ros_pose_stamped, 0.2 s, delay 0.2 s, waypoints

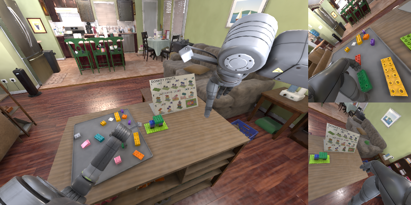R 437 7 427, 0 0 -100, 100 0 0, 96, tips 15 -12 123, 21 106 124, 4 106 125, -13 107 122, -28 104 102. L 384 412 36, 0 1 -100, -46 -89 -1, 78, tips 15 0 125, 24 -93 126, 6 -92 125, -10 -40 66, -21 -39 60. Base. Camera 72 39 660, 73 35 -59, 43 -90 0
right_pose: {position: {x: 0.4368, y: 0.0070, z: 0.4266}, orientation: {x: -0.708, y: -0.707, z: 0.002, w: 0.000}}
right_gripper: {position: 0.0960}
right_thumb: {thumb_x: 0.0149, thumb_y: -0.0120, thumb_z: 0.1231}
right_index: {index_x: 0.0211, index_y: 0.1056, index_z: 0.1242}
right_middle: {middle_x: 0.0039, middle_y: 0.1063, middle_z: 0.1253}
right_ring: {ring_x: -0.0126, ring_y: 0.1067, ring_z: 0.1216}
right_little: {little_x: -0.0282, little_y: 0.1043, little_z: 0.1022}
left_pose: {position: {x: 0.3843, y: 0.4121, z: 0.0361}, orientation: {x: -0.972, y: 0.234, z: 0.001, w: 0.003}}
left_gripper: {position: 0.0779}
left_thumb: {thumb_x: 0.0153, thumb_y: 0.0002, thumb_z: 0.1246}
left_index: {index_x: 0.0236, index_y: -0.0930, index_z: 0.1256}
left_middle: {middle_x: 0.0064, middle_y: -0.0924, middle_z: 0.1254}
left_ring: {ring_x: -0.0101, ring_y: -0.0402, ring_z: 0.0660}
left_little: {little_x: -0.0214, little_y: -0.0388, little_z: 0.0598}
base: {forward: 0.0000, left: 0.0000, turn_left: 0.000}

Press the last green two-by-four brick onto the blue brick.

right_pose: {position: {x: 0.4367, y: 0.0072, z: 0.4270}, orientation: {x: -0.707, y: -0.707, z: 0.002, w: 0.000}}
left_pose: {position: {x: 0.3842, y: 0.4119, z: 0.0291}, orientation: {x: -0.972, y: 0.234, z: 0.001, w: -0.002}}
left_gripper: {position: 0.0661}
left_thumb: {thumb_x: 0.0153, thumb_y: -0.0060, thumb_z: 0.1247}
left_index: {index_x: 0.0236, index_y: -0.0868, index_z: 0.1256}
left_middle: {middle_x: 0.0063, middle_y: -0.0847, middle_z: 0.1254}
left_ring: {ring_x: -0.0102, ring_y: -0.0403, ring_z: 0.0658}
left_little: {little_x: -0.0212, little_y: -0.0388, little_z: 0.0599}
base: {forward: -0.0001, left: 0.0002, turn_left: 0.000}
